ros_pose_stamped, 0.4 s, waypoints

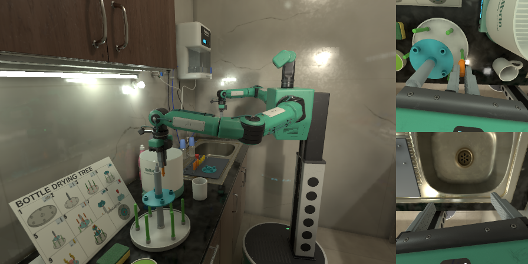R 476 -450 289, 0 0 -100, -1 -100 0, 110. L 680 568 259, 0 -2 -100, -31 -95 2, 11. Base. Camera 382 1402 609, 16 -96 -23, -99 -16 -2
right_pose: {position: {x: 0.4765, y: -0.4497, z: 0.2888}, orientation: {x: -1.000, y: 0.006, z: 0.000, w: 0.002}}
right_gripper: {position: 0.1100}
left_pose: {position: {x: 0.6798, y: 0.5679, z: 0.2588}, orientation: {x: 0.987, y: -0.158, z: 0.000, w: 0.008}}
left_gripper: {position: 0.0105}
base: {forward: 0.0000, left: 0.0000, turn_left: 0.000}

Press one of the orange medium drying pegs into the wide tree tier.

right_pose: {position: {x: 0.4768, y: -0.4500, z: 0.2886}, orientation: {x: -1.000, y: 0.006, z: 0.000, w: 0.003}}
left_pose: {position: {x: 0.7050, y: 0.6172, z: 0.2502}, orientation: {x: 0.985, y: -0.171, z: 0.001, w: 0.000}}
left_gripper: {position: 0.0000}
